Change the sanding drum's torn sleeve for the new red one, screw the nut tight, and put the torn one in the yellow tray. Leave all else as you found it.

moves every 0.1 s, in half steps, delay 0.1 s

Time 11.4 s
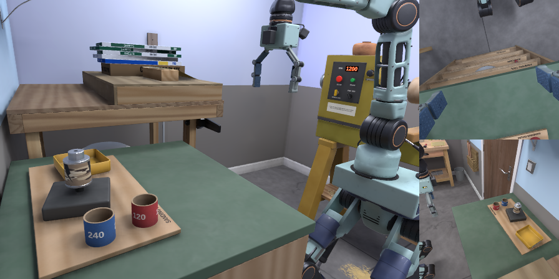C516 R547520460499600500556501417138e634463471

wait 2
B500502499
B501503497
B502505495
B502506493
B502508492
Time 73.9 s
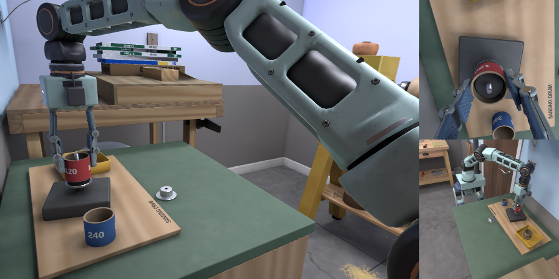C516 R426556393500600500576500564052e502483349

R500524500
R500520500
hold
hold
R500512500
R500506500499500499518
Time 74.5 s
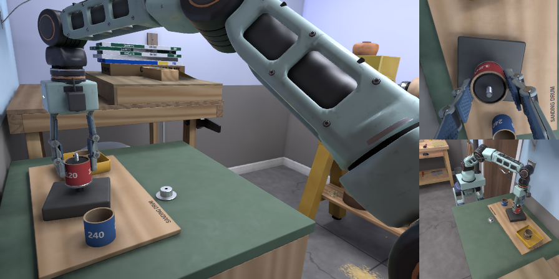C516 R426559393499600501576500564052e502483350

R500504500
hold
hold
R500496500
R500486500
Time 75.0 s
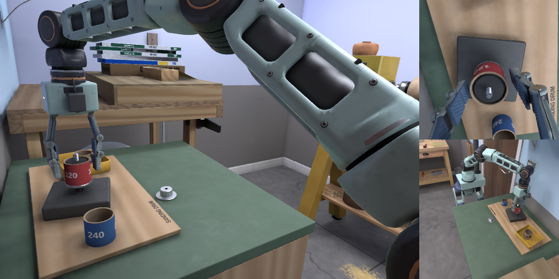C516 R426560393500600500576500564070e502484350

R500472500
R500448500500502500500
R503432500500506500500
R519436506500508500500
R539458517500508500500
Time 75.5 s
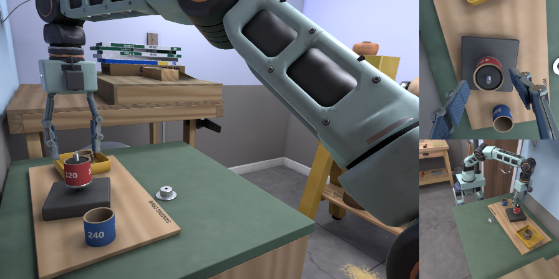C516 R426547393499600500578500562070e502482348

R566478528500510500500
R587494533499512499500
R597508536499512499500
R595520538500512500474
R592534535500512500500
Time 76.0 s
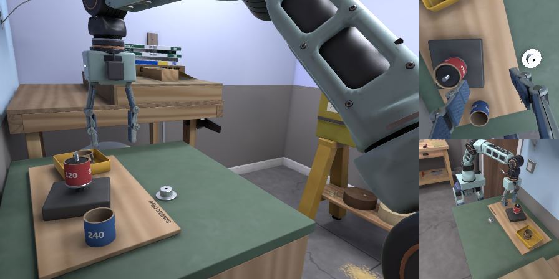C516 R447544402500600500584500554070e516472349

R588546531500512500500
R582558531500512497500
R576564529500512497500
R556572521500510500500
R536572514500510500500
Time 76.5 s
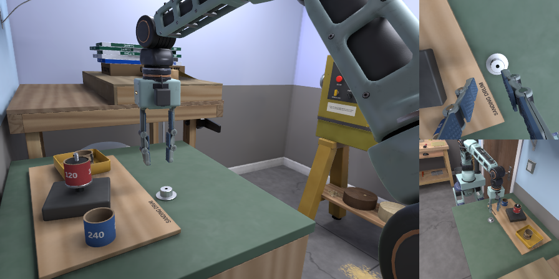C516 R470559410500600500590500544044e530468350

R516556506500508500500
R504538504
R500518500501502499500
hold
hold
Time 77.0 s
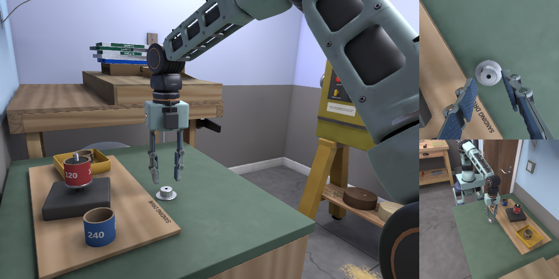C516 R473571411500600500592500540044e531470353

hold
R500508500
R500518500
R501530499
R500534497
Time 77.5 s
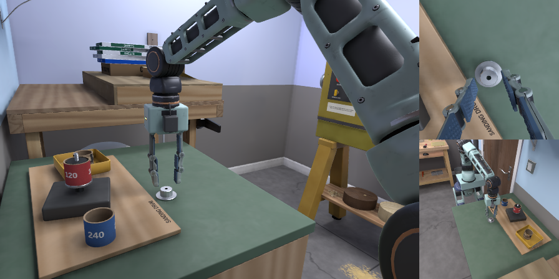C516 R473573411500600500592500540044e531470354

R499530499
R500522500
R501512501
hold
R500500500
